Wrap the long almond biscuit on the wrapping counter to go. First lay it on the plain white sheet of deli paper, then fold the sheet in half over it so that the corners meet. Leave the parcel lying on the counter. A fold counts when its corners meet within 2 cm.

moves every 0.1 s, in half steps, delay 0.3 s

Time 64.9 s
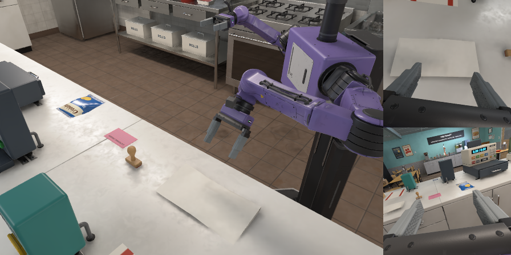C535 R518604609419507442442503582094e634642632 L518643424452577457434500575094e596597381

L500500500
hold
hold
hold
hold
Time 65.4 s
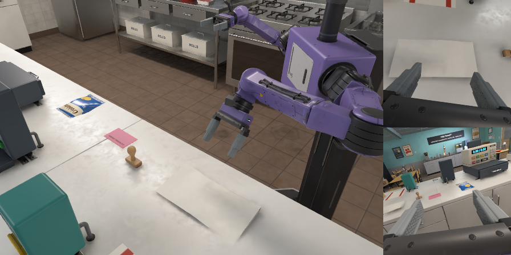C535 R518604609419507442442503582094e634642632 L518643424452577458434500575094e596597381

hold
hold
hold
hold
hold
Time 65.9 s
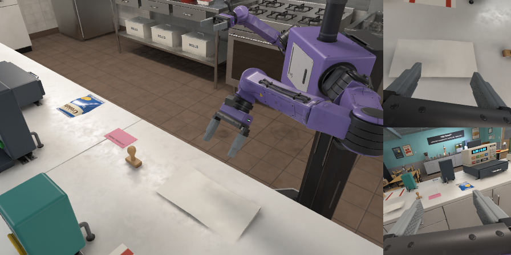C535 R518604609419507442442503582094e634642632 L518643424452577458434500575094e596597381

done
